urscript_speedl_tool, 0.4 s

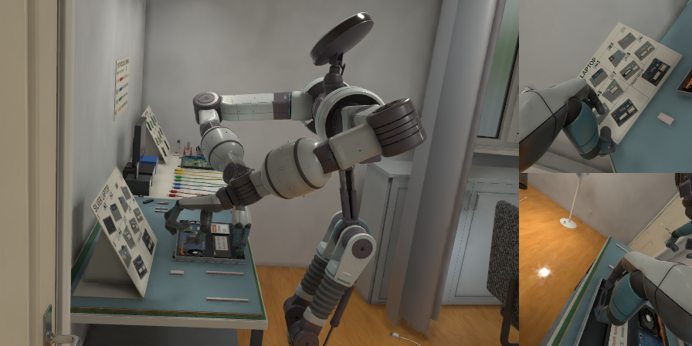R 6 702 1662, -1 100 0, 10 0 -100, 29, tips 21 24 153, 22 92 155, 9 54 93. L -170 584 1402, -35 91 -21, 92 30 -24, 16, tips 24 -32 133, 26 -84 135, 9 -54 93. Base. Camera 751, 3 25 97, 99 -11 0

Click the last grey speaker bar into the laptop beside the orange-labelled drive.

speedl(in_tool([-0.024, 0.000, -0.068, 0.00, 0.00, 0.00]), a=5) # right
rq_move(194) # right
set_thumb([0.000, 0.000, 0.000]) # right
set_index([0.000, 0.000, 0.000]) # right
set_middle([0.000, 0.000, 0.000]) # right
speedl(in_tool([0.000, 0.000, 0.000, 0.00, 0.00, 0.00]), a=5) # left
rq_move(218) # left
set_thumb([0.000, 0.000, 0.000]) # left
set_index([0.000, 0.000, 0.000]) # left
set_middle([0.000, 0.000, 0.000]) # left
set_base([0.000, 0.000, 0.000])
